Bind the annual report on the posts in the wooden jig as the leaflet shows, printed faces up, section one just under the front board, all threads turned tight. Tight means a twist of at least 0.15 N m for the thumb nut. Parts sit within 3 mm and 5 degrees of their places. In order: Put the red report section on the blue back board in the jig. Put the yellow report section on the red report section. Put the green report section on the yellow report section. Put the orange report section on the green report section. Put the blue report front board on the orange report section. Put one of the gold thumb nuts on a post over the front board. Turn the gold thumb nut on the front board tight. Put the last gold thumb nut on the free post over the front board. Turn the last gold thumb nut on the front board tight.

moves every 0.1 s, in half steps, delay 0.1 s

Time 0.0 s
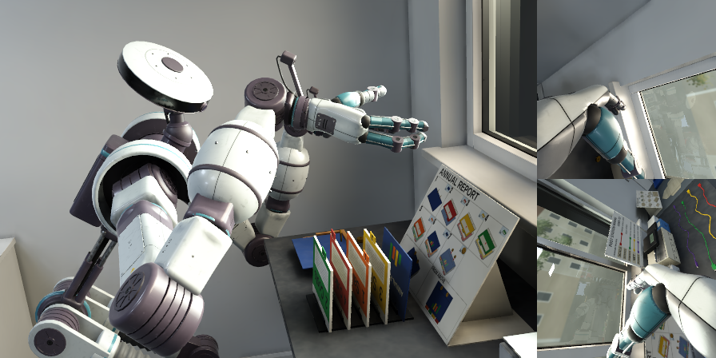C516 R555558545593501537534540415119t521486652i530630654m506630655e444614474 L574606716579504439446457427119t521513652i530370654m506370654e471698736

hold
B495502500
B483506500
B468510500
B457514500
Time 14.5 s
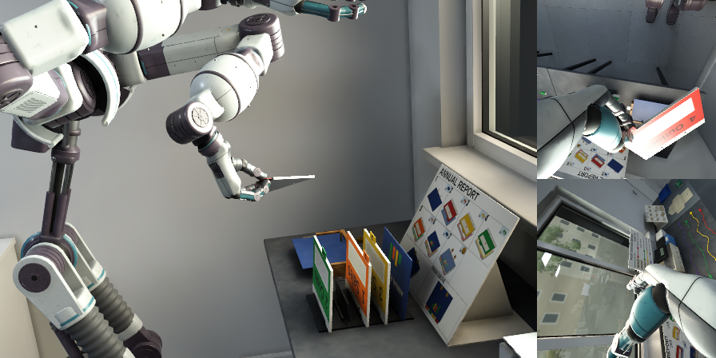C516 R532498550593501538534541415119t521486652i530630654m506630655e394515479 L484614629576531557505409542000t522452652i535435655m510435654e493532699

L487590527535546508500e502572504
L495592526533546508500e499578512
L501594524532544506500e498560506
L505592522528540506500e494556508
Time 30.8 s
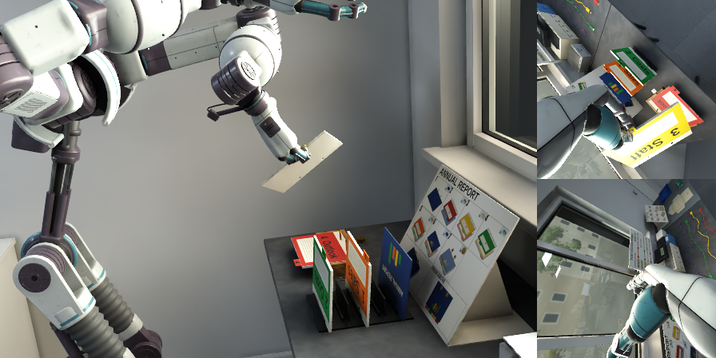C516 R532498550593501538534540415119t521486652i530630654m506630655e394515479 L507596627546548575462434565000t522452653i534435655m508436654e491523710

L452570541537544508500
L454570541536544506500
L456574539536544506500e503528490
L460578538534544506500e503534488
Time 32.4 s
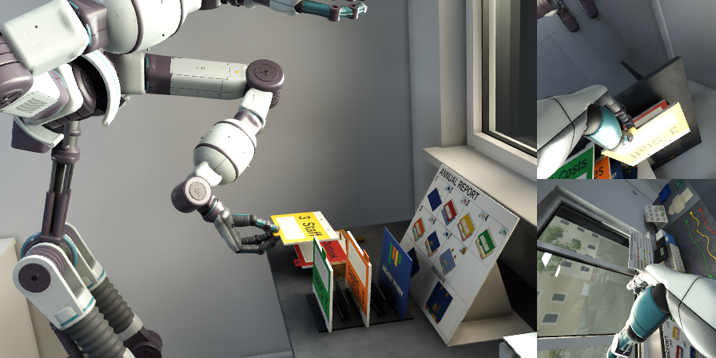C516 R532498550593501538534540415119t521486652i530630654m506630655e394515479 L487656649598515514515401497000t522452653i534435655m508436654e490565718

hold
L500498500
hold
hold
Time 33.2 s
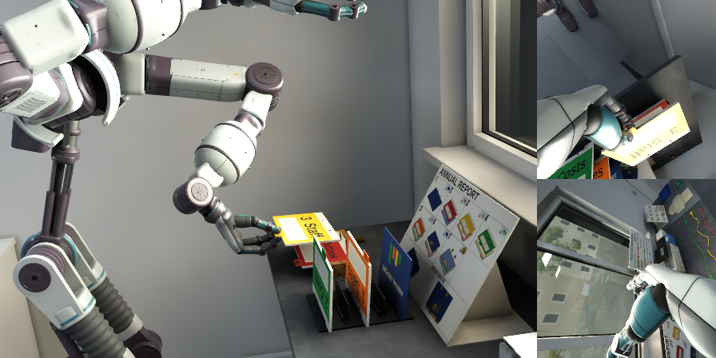C516 R532498550593501538534540415119t521486652i530630654m506630655e394515479 L489656650598515513516401497000t522452653i534435655m508436654e489567720

L534510506496508506500e482518563
L537508508496506504500e481522559
L534508506e488512539
L526508503500502500500
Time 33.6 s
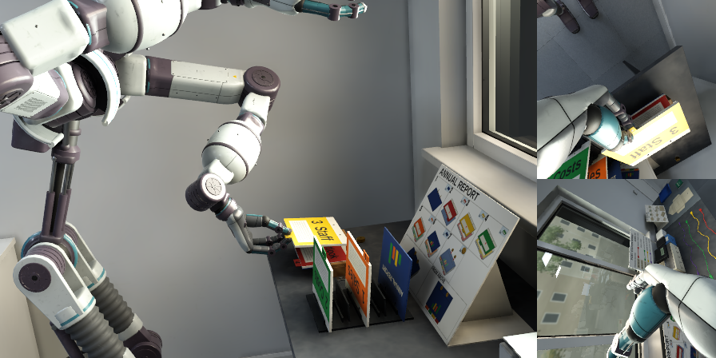C516 R532498551593501538534540415119t521486652i530630654m506630655e394515479 L496659651598520509520402499000t522452653i534435655m508436654e485571732

L518502499
L506502500
Lt501474489i497513494m500509495
L500500502
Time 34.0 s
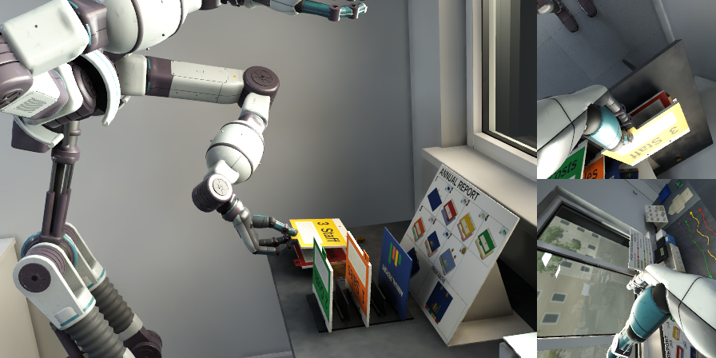C516 R532498550593501538534540415119t521486652i530630654m506630655e394515479 L499660651598520508520402499000t522452653i534435655m508436654e485571734

hold
hold
hold
hold
L500498500496502498500
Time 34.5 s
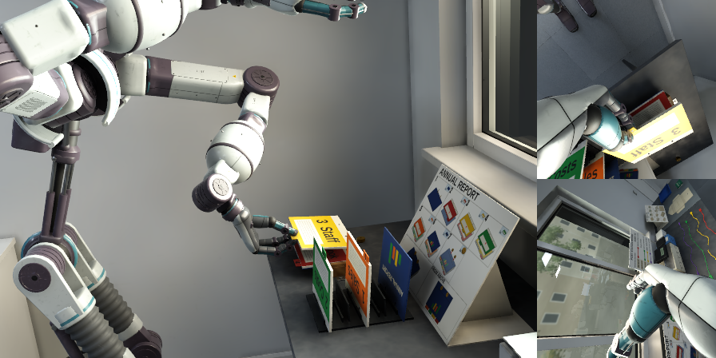C516 R532498550593501538534540415119t521486652i530630654m506630655e394515479 L499660651598520508520402499000t522452653i534436654m509435654e485571734

L500498500494504498500
L500500500494504498500
L500502500496502498500
hold
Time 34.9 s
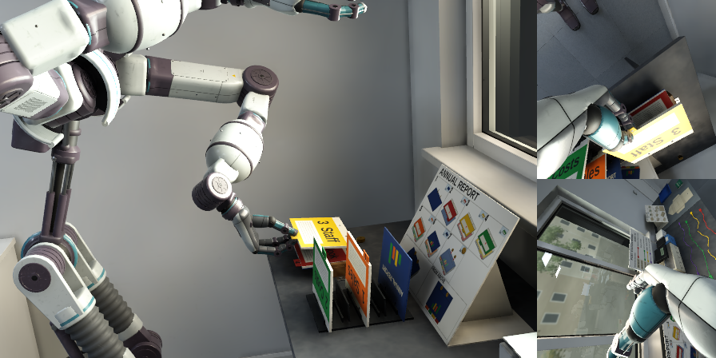C516 R532498551593501538534540415119t521486652i530630654m506630655e394515479 L499660651598520505519402503000t522452653i534436654m509435654e484570736

hold
hold
hold
hold
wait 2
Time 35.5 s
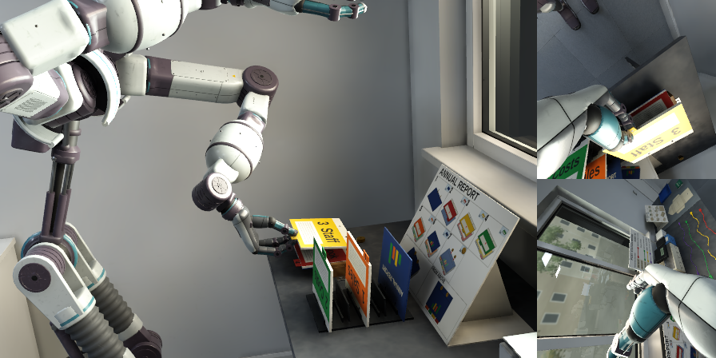C516 R532498550593501538534540415119t521486652i530630654m506630655e394515479 L499660651598519505519402503000t522452653i534436654m509435654e484571737

L500502502498502498500
L498504502496502498500
L498508502
L498510500498502498500
L500512500
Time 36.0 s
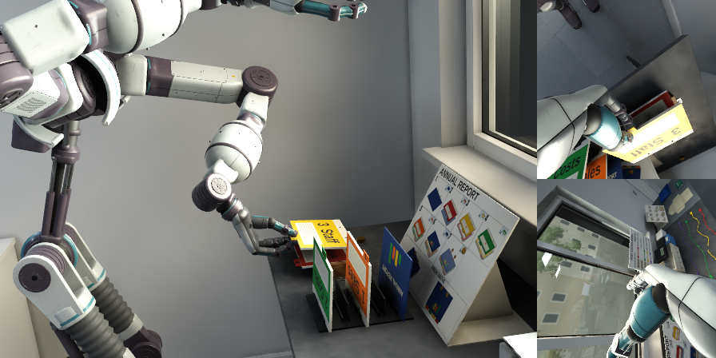C516 R532498550593501538534540415119t521486652i530630654m506630655e394515479 L499661651598519504519402505000t522452653i534436654m509435654e483571738

L500512500
L500512500500500500500
L500514500500500502500
L500516500500500504500
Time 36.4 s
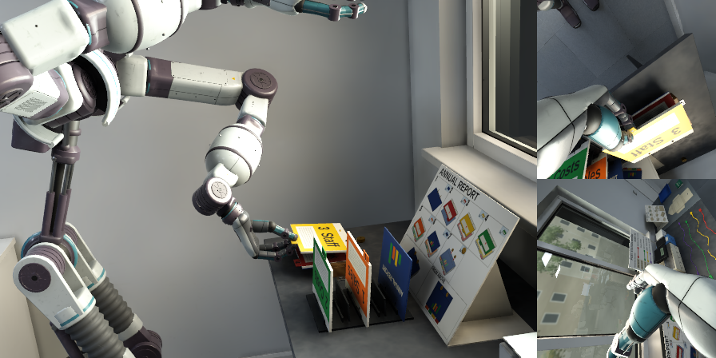C516 R532498550593501538534540415119t521486652i530630654m506630655e394515479 L499664651598519503519402506000t521452653i534436654m509435654e483573738

L500514500
L500510500500500502500
hold
L500502500
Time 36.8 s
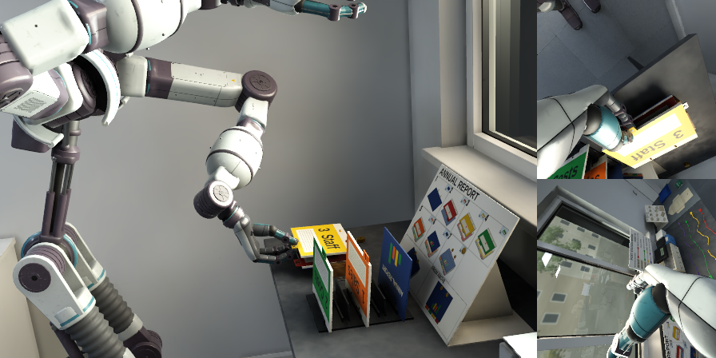C516 R532498550593501538534540415119t521486652i530630654m506630655e394515479 L499667651598521503520402506000t521452653i534436654m509435654e482574738

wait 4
L498500500
hold
L498500502t502474489
hold
L498500500
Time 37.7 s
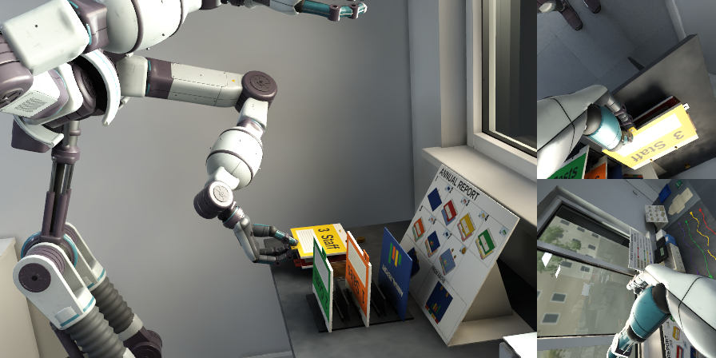C516 R532498550593501538534540415119t521486652i530630654m506630655e394515479 L499667651598521503521402506000t521452653i534436654m509435654e482575738

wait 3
Lt501486495i498507497m499505498
Lt500501500i500501500m500501500
Li500499500m500499500
hold
Lt500500499i500499500m500499500
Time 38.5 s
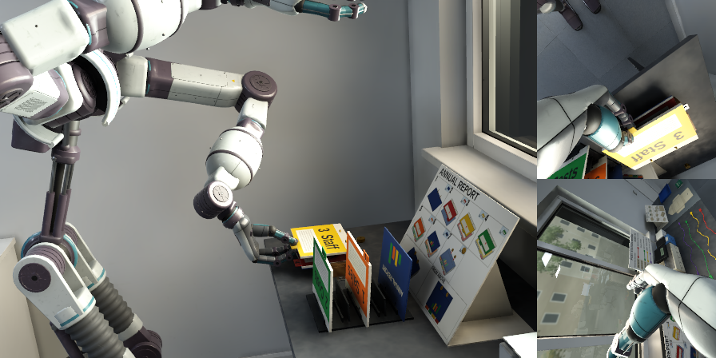C516 R532498550593501538534540415119t521486652i530630654m506630655e394515479 L498667651598521503521402505000t521454653i535435655m509433655e482575738

Li500499500m500499500
Lt500504500i500494500m500495500
Lt500508500i501490499m500489499
Lt500510501i499486499m500486499
Lt500506500i500490500
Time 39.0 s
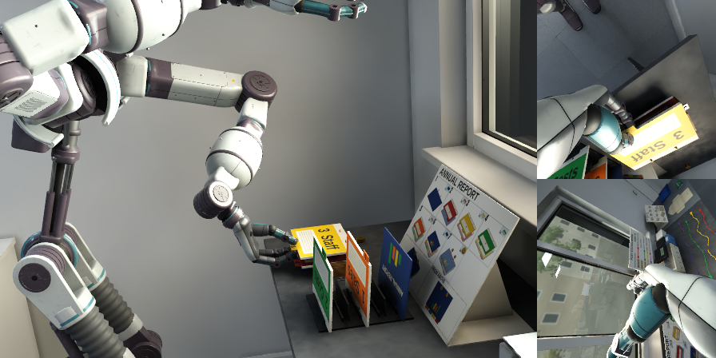C516 R532498550593501538534540415119t521486652i530630654m506630655e394515479 L498667651598521503521402505009t521458653i535429654m509428655e482575738

Li499493500m500497500
Li499497500m500502500
Li499501500
Li500503500m500503500
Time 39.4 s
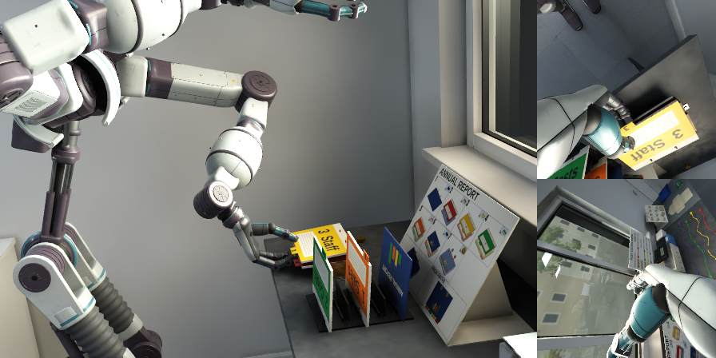C516 R532498550593501538534540415119t521486652i530630654m506630655e394515479 L498667651598521503521402505025t521463653i534418654m509418654e482575738

L498500500
L494500498m499502500
L488500499
L482498499i500500501
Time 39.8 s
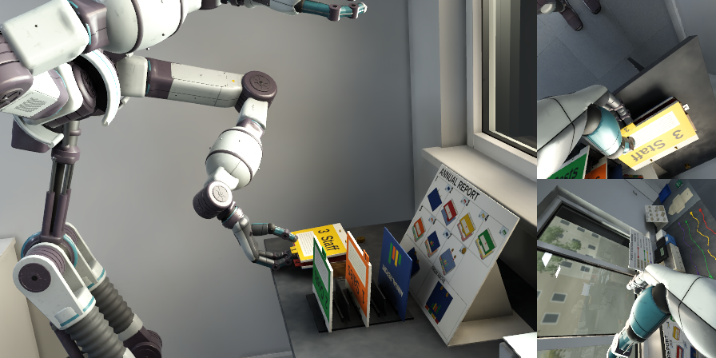C516 R532498550593501538534540415119t521486652i530630654m506630655e394515479 L498667651598521503521402505023t521464653i534421654m509420655e482575738

L478496497
L472492496498498500500
L467486492494494500500
L465476488490488499500m501499500e499512490
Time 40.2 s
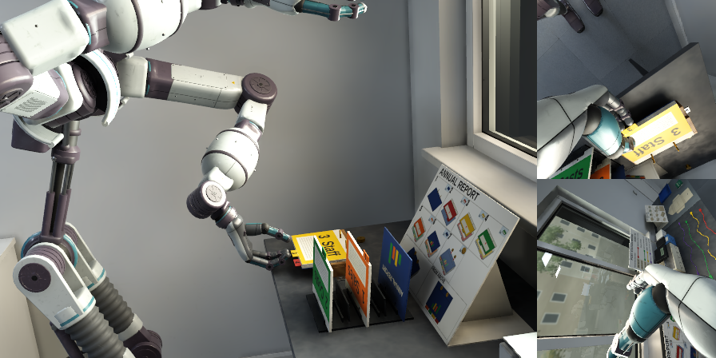C516 R532498550593501538534540415119t521486652i530630654m506630655e394515479 L493666651598521504521402506022t521464653i534420655m508421654e482577738

L467468480482480499500
L474462469474470499500
L480456463468462498500
L488452459464458496500
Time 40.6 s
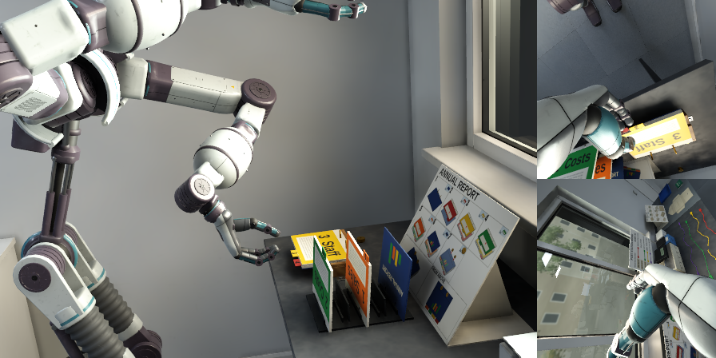C516 R532498550593501538534540415119t521486652i530630654m506630655e394515479 L486659647596523515519404522023t521464653i534420655m509421654e481581736

L493450452462456496500
L501448448462456496500
L507446446462456496500
L513448443462456496500e496534456
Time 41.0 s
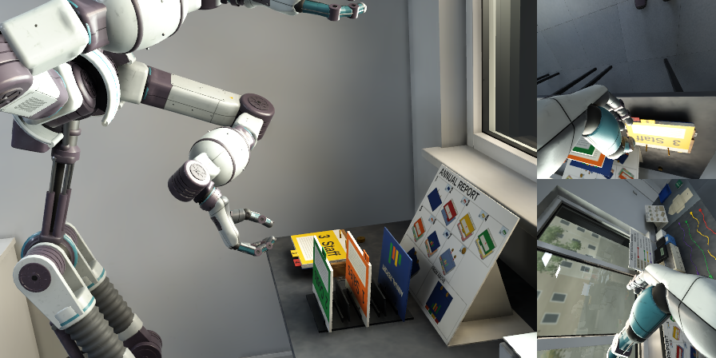C516 R532498550593501538534540415119t521486652i530630654m506630655e394515479 L484649638588529539505415552023t521464653i534420655m509420654e478592730

L519448439462458496500
L526446434462458496500
L530450434462456496500
L536452432462456496500
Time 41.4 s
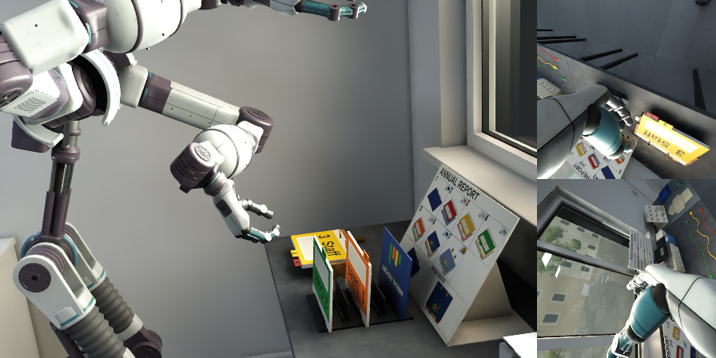C516 R532498550593501538534540415119t521486652i530630654m506630655e394515479 L487638626572542555483433572023t521464653i534420655m509420654e477599720

L540456434462456496500
L542460436462456496500e495518440
L543464438462458494500
L543468438462458494500
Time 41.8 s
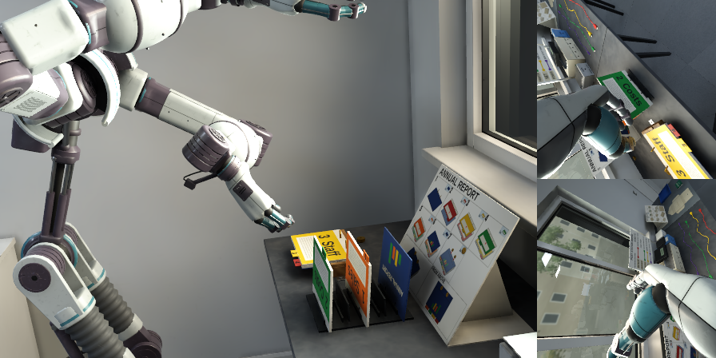C516 R532498550593501537534540415119t521486652i530630654m506630655e394515479 L495629612551559563456456578023t521464653i534420655m509420654e475605706

L543476444462458496500e497502452
L543482447462460496500e518470467
L543486453462460494500e531446478
L540492458462458496500e531444484
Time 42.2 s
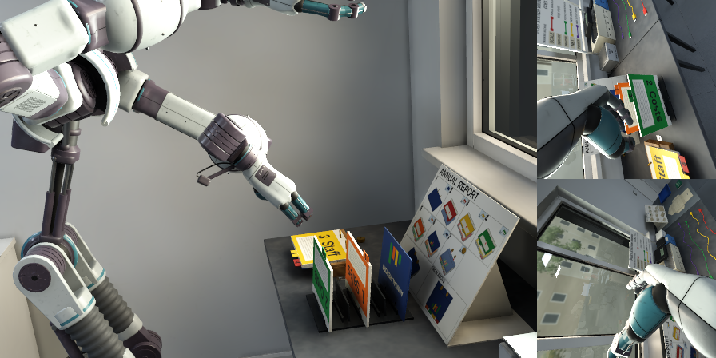C516 R532498550593501537534540415119t521486652i530630654m506630655e394514479 L503624599533575557430478568023t521464653i534420655m509420654e475605695

L538496460462458496500e529444488
L534502462462458496500e526448493
L530504468460458496500e522454497
L528508472460458496500e518458501
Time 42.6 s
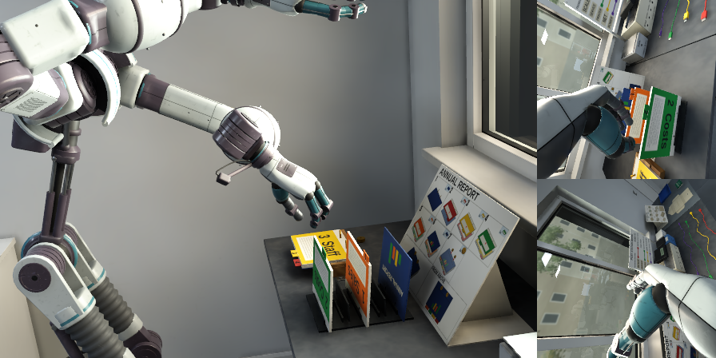C516 R532498550593501537534540415119t521486652i530630654m506630655e394515479 L511624589518589543411496546023t521464653i534420655m509420654e481593691

L525514479460456498500e516462503
L521516481460456498500e514462505
L517522485462458498500e508482506
L513524487468464498500e504494504
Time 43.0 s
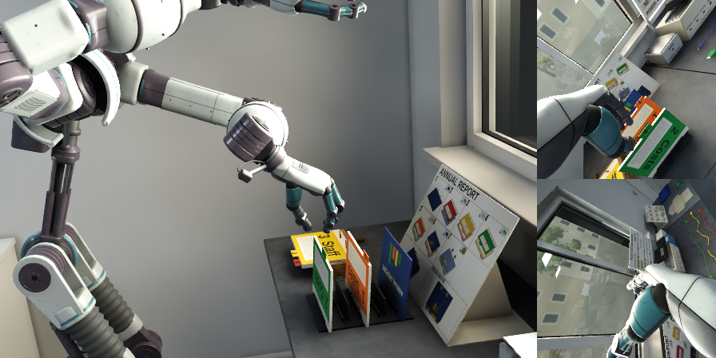C516 R532498550593501538534540415119t521486652i530630654m506630655e394515479 L516627583509598519401507513023t521464653i534420655m509420654e485584691

L506530492476474497500e500502504
L504526494486484497500e496508502
L500522498492492500500e494514500
L498518500
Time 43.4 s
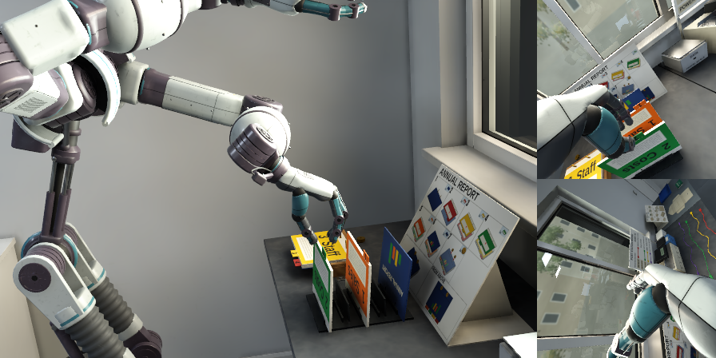C516 R532498550593501538534540415119t521486652i530630654m506630655e394515479 L518632580509600503401509491023t521464653i534420655m509420654e485584692

L500508500
hold
L500500500
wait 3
L500504500t500498500i500505500m500504500
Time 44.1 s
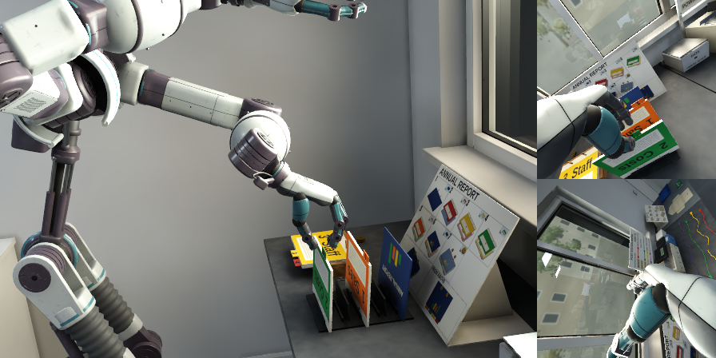C516 R532498550593501538534540415119t521486652i530630654m506630655e394515479 L517635580508600501401508490023t521464653i534420655m509420654e484586692

L500510500t500496500i500506500m500505500
L500520500i500506499m500505500
L500524500498498498500t500496501i500507500m500505500
L500524500t500497500i500506500m500505500
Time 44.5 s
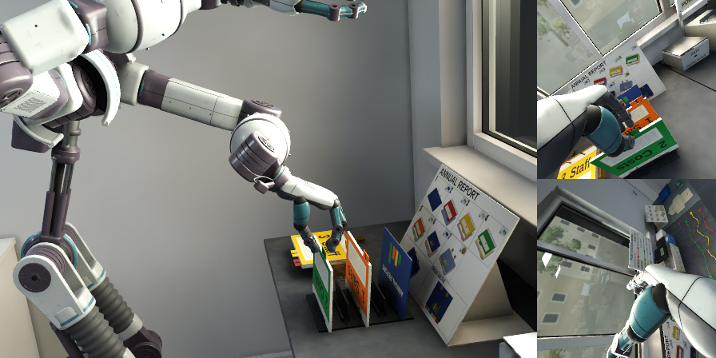C516 R532498550593501538534540415119t521486652i530630654m506630655e394515479 L517638580508600501401508490014t522460653i534427655m509425655e484587692

L500520500t500496500i500505500m500505500
L500512500t500495500i499506500m500505500
Lm500505500
Lt500495500m500505500
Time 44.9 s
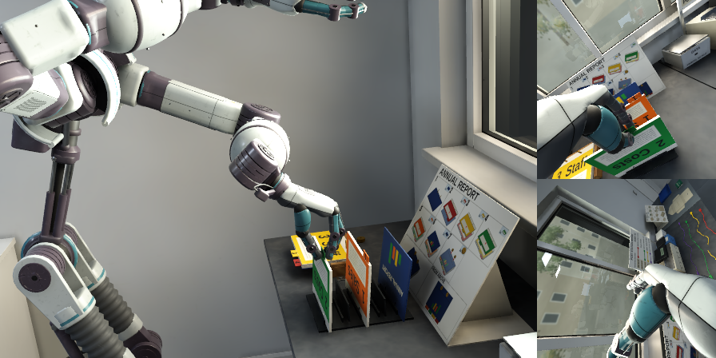C516 R532498550593501538534540415119t521486652i530630654m506630655e394515479 L517641580509600501401509489003t522456653i534433655m509432655e483590692

Lt500496499i500504499m499502499
Lt501486495i499508497m499505497
Lt502478491i497512495m499509494
L500498500500500502500t503475490i496513494m499510494
L502492500498500504500t502475490i496514494m499511495
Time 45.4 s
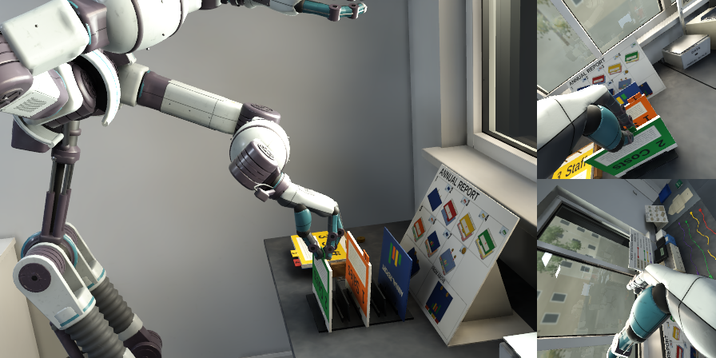C516 R532498550593501538534540415119t521486652i530630654m506630655e394515479 L517641580509600500401509489000t522453653i534436655m509435653e483590692

L504478500499500510500e506486504
L506460502499500518500t503475490e510474501
L508438502499502520500m498509495e522442503
L508424504501506520500e532408504
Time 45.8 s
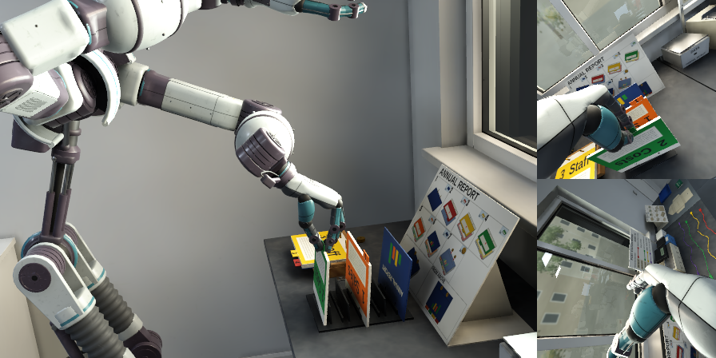C516 R532498550593501538534540415119t521486652i530630654m506630655e394515479 L518635580499600499401499489000t521453653i533437654m510436654e484587693

L506422506509512514500e532394502
L501430510517520509500e524412499
L491446519524530507500e516432499
L485460527530538504500e512442503
